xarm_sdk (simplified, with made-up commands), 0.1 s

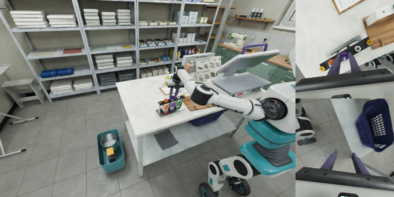R 257 -360 728, 36 7 -93, 86 -40 31, 60. L 497 494 998, 10 -1 -99, -19 -98 -1, 30. Base. Camera -244 915 1610, 76 -21 -61, -25 -97 3
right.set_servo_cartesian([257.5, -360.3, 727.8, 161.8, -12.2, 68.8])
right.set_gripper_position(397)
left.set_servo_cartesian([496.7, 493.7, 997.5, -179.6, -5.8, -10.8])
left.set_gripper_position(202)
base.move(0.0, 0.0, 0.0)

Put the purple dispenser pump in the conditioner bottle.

right.set_servo_cartesian([257.7, -360.4, 727.7, 161.8, -12.2, 68.8])
left.set_servo_cartesian([496.3, 493.5, 994.6, -179.6, -1.1, -10.8])
left.set_gripper_position(1)
base.move(0.1, 0.0, 0.0)
